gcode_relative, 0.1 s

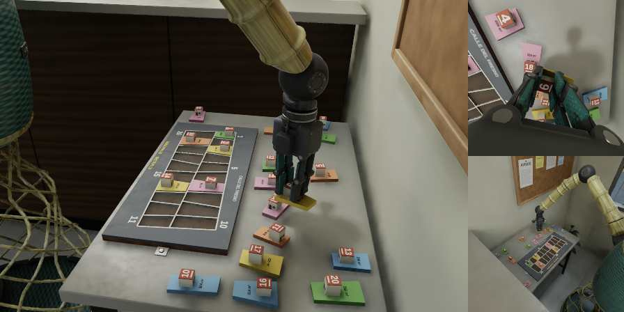R 743 -450 86, 0 0 -100, 57 -82 0, 23. Base. Camera 457 -1090 541, 22 84 -49, 97 -24 1

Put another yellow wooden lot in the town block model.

G91 G1 X-7.6 Y10.5 Z0.3 A0.0 B-0.1 C-9.2 S0.3
